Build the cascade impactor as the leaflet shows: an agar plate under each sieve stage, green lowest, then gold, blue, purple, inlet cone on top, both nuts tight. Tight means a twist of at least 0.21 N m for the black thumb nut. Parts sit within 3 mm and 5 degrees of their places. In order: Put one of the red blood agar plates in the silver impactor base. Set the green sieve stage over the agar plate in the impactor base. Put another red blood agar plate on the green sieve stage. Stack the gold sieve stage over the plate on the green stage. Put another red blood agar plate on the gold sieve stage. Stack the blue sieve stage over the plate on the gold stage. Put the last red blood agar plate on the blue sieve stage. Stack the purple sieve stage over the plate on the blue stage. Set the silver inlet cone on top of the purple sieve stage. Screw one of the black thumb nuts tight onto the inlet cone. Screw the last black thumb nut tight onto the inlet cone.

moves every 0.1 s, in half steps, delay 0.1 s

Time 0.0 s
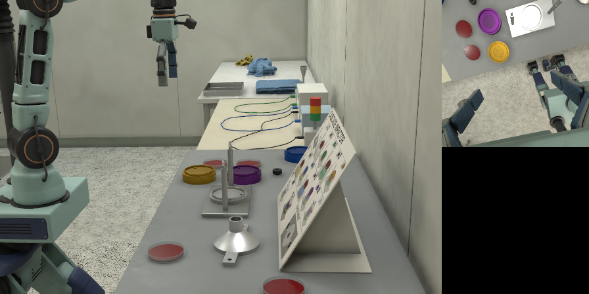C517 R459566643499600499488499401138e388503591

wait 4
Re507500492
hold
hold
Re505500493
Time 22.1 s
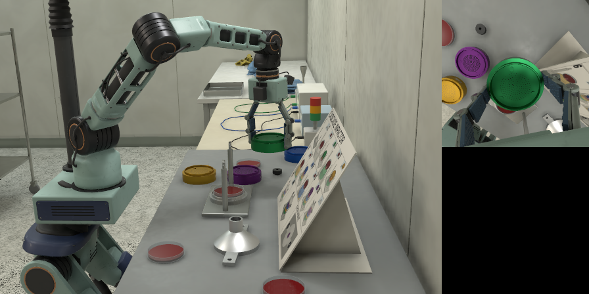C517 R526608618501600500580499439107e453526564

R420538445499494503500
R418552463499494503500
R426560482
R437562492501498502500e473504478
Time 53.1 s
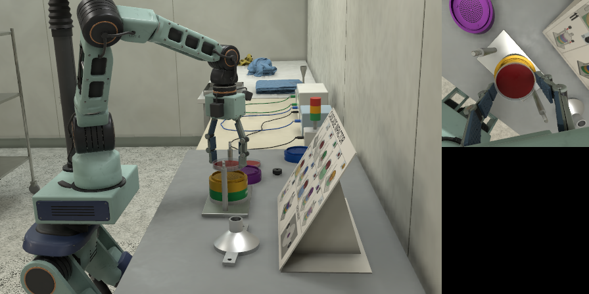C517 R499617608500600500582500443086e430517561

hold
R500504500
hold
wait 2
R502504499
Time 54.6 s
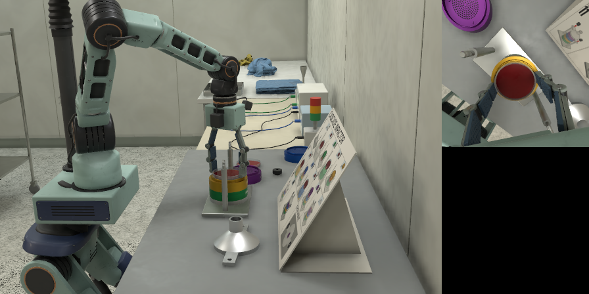C517 R499622608500600500582500443086e432518561

hold
hold
hold
R500500500500500500537
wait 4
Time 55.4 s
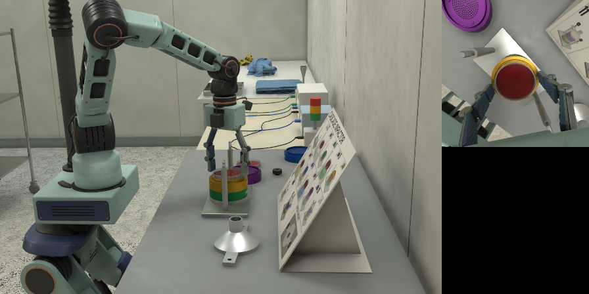C517 R499622608500600500582500443103e432518561

hold
hold
hold
R500498500
R500486504
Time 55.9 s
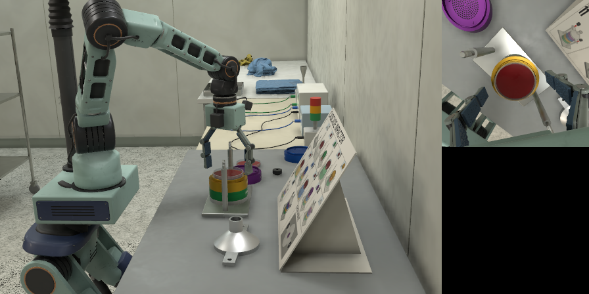C517 R499622608500600500582500443123e432518561

R503472510
R507460528
R516454548
R528466567
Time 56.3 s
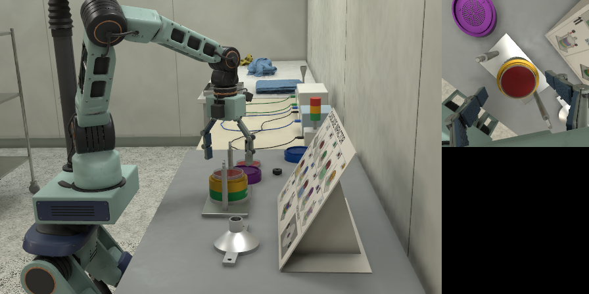C517 R501614613501600500582499443123e433516565

R538482582
R546500580e574512538
R546514568
R545522553
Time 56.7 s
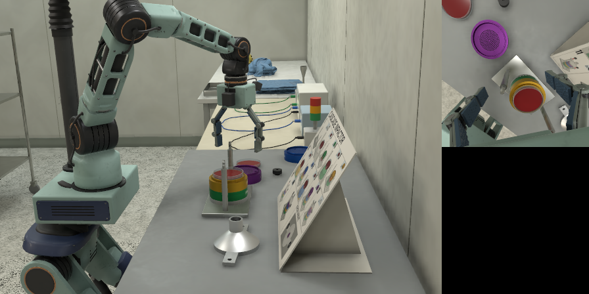C517 R510613630499600499582500443123e448518574

R539522541
R529514526
R521510519
R509506509
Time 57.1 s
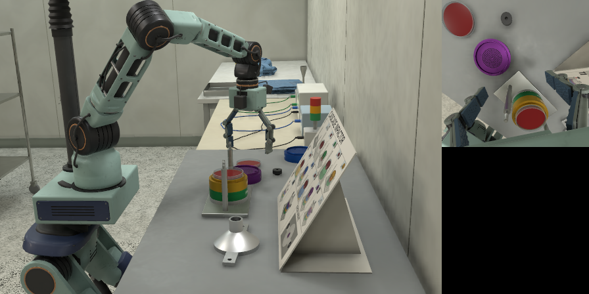C517 R517617636499600499582500443123e457521578

R504502503
R500500500502500499500
hold
hold
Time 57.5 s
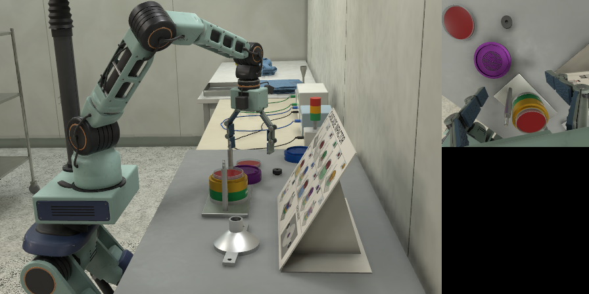C517 R517617637500600500582500443123e457521577

B500502500
B501507500
B502513500
B502518500
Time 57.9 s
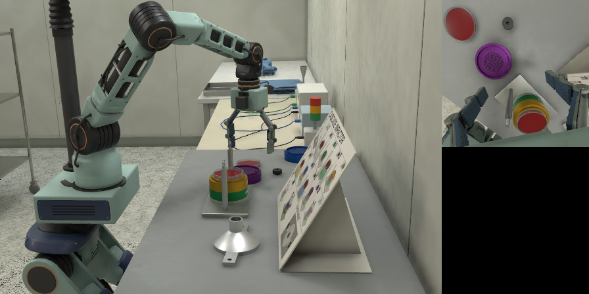C517 R518617639500600500582500443123e458521580

B503523500
B503527500
B504530501
R500500500 B504533501
